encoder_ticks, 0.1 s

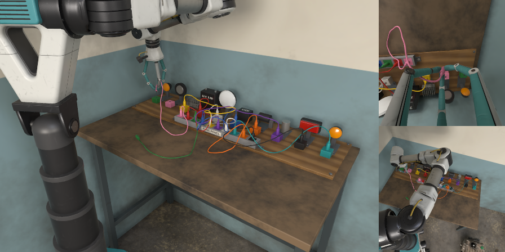R joints 92 40 -111 109 75 -67 45, 599 -152 148, 17 0 -99, 88 45 15, 7, tips 0 -7 198, 12 7 199, -7 4 198. Torso joints 457. Base. Camera -655 -488 608, 88 13 -46, 14 -99 -1
3099,2507,781,3283,2903,1281,2565,7,0,-7,198,12,7,199,-7,4,198,457,0,0,2048

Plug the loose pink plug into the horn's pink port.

3120,2455,760,3208,2926,1266,2407,6,0,6,193,-9,-7,189,11,-4,190,458,0,0,2048
